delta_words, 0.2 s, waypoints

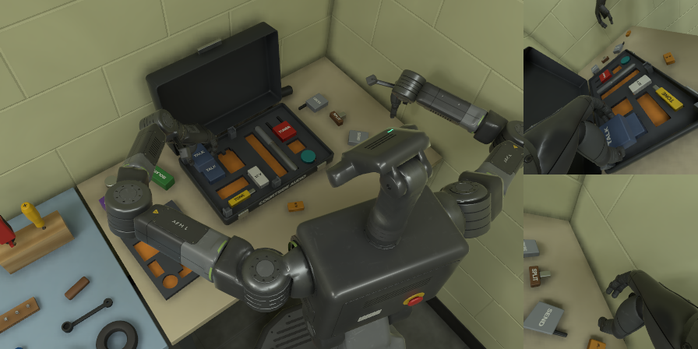R 417 1125 1033, 1 100 -1, 33 0 94, 44, tips 15 17 124, 24 76 125, 7 76 125, -10 40 66, -21 39 59. L -176 1149 863, 0 100 -1, -81 0 -59, 51, tips 15 -11 124, 23 -77 125, 6 -77 125, -10 -43 56, -22 -42 51. Base. Camera 1268, 0 82 57, 100 0 0

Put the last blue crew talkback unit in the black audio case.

R right 0 tipaway 0 close 1t500500500m500500500r500500500l500500500 L right 60 down 14 away 26 cw 1 close 14t501478497i499510499m500511497r500500500l500500500
